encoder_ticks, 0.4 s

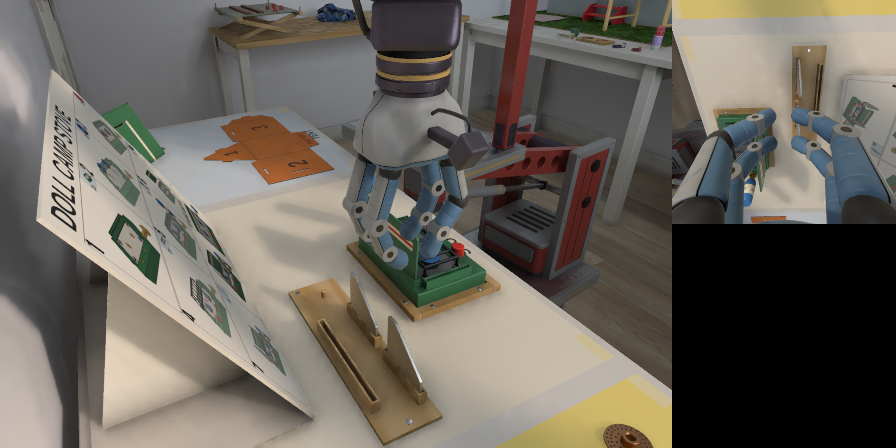R joints -48 35 87 -1 58 56, 719 458 135, 0 -1 -100, 99 -13 0, 16, tips 18 -16 147, 18 16 147, -18 16 147, -18 -16 147. Torso joints 329. Base. Camera 985 760 393, -46 -73 -51, -84 55 -4
1499,2451,3034,2041,2713,2686,16,18,-16,147,18,16,147,-18,16,147,-18,-16,147,329,0,0,2048

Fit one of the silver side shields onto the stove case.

1494,2553,2911,2041,2730,2690,16,18,-15,147,18,16,147,-18,15,146,-18,-16,147,329,0,0,2048
